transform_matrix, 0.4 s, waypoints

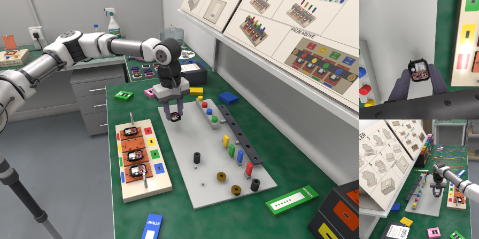R 762 36 70, 6 0 -100, -98 -18 -6, 37. Base. Camera 601 -566 506, 23 77 -59, 95 -30 -2
matrix: 0.178 -0.982 0.058 0.762 -0.984 -0.178 -0.001 0.036 0.012 -0.057 -0.998 0.070; gripper: 0.037
base: 0.000 0.000 0.000

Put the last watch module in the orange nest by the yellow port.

matrix: -0.486 -0.873 0.032 0.700 -0.874 0.486 0.001 0.013 -0.016 -0.028 -0.999 0.080; gripper: 0.033
